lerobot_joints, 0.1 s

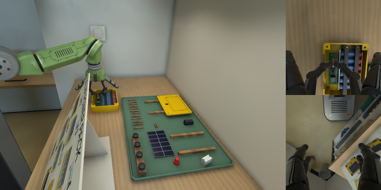R joints -20 -43 89 73 105 165 35, 377 -91 962, 0 0 -100, 0 100 0, 126, tips 18 -74 147, 18 74 147, -18 74 147, -18 -74 147. L joints 77 -49 73 76 129 117 -66, 101 509 842, -18 14 -97, 62 78 0, 126, tips 19 102 130, 18 -104 128, -18 -8 144, -18 8 144. Torso joints 730. Base. Camera 726 86 1237, -53 69 -49, 78 63 5
{"right_j1.pos": -19.6, "right_j2.pos": -43.4, "right_j3.pos": 88.6, "right_j4.pos": 73.0, "right_j5.pos": 104.9, "right_j6.pos": 164.9, "right_j7.pos": 34.5, "right_grip.pos": 100, "right_thumb_x.pos": 18.4, "right_thumb_y.pos": -73.8, "right_thumb_z.pos": 146.7, "right_index_x.pos": 18.4, "right_index_y.pos": 73.6, "right_index_z.pos": 146.7, "right_middle_x.pos": -18.4, "right_middle_y.pos": 73.6, "right_middle_z.pos": 146.7, "right_ring_x.pos": -18.4, "right_ring_y.pos": -73.6, "right_ring_z.pos": 146.7, "left_j1.pos": 76.7, "left_j2.pos": -48.6, "left_j3.pos": 73.2, "left_j4.pos": 76.0, "left_j5.pos": 129.0, "left_j6.pos": 116.7, "left_j7.pos": -66.0, "left_grip.pos": 100, "left_thumb_x.pos": 18.7, "left_thumb_y.pos": 102.2, "left_thumb_z.pos": 129.5, "left_index_x.pos": 18.4, "left_index_y.pos": -103.7, "left_index_z.pos": 128.2, "left_middle_x.pos": -18.4, "left_middle_y.pos": -8.1, "left_middle_z.pos": 143.6, "left_ring_x.pos": -18.4, "left_ring_y.pos": 8.3, "left_ring_z.pos": 143.5, "t1.pos": 729.9, "forward.pos": 0.0, "left.pos": 0.0, "turn_left.pos": 0.0}

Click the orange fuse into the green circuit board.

{"right_j1.pos": -19.7, "right_j2.pos": -43.4, "right_j3.pos": 88.7, "right_j4.pos": 73.0, "right_j5.pos": 104.9, "right_j6.pos": 164.9, "right_j7.pos": 34.5, "right_grip.pos": 100, "right_thumb_x.pos": 18.4, "right_thumb_y.pos": -73.8, "right_thumb_z.pos": 146.7, "right_index_x.pos": 18.4, "right_index_y.pos": 73.6, "right_index_z.pos": 146.7, "right_middle_x.pos": -18.4, "right_middle_y.pos": 73.6, "right_middle_z.pos": 146.7, "right_ring_x.pos": -18.4, "right_ring_y.pos": -73.6, "right_ring_z.pos": 146.7, "left_j1.pos": 76.7, "left_j2.pos": -48.6, "left_j3.pos": 73.2, "left_j4.pos": 75.9, "left_j5.pos": 129.2, "left_j6.pos": 116.9, "left_j7.pos": -66.1, "left_grip.pos": 100, "left_thumb_x.pos": 18.7, "left_thumb_y.pos": 102.5, "left_thumb_z.pos": 129.7, "left_index_x.pos": 18.4, "left_index_y.pos": -103.7, "left_index_z.pos": 128.3, "left_middle_x.pos": -18.4, "left_middle_y.pos": 10.4, "left_middle_z.pos": 133.9, "left_ring_x.pos": -18.4, "left_ring_y.pos": -10.2, "left_ring_z.pos": 133.8, "t1.pos": 729.9, "forward.pos": -0.1, "left.pos": 0.0, "turn_left.pos": 0.0}
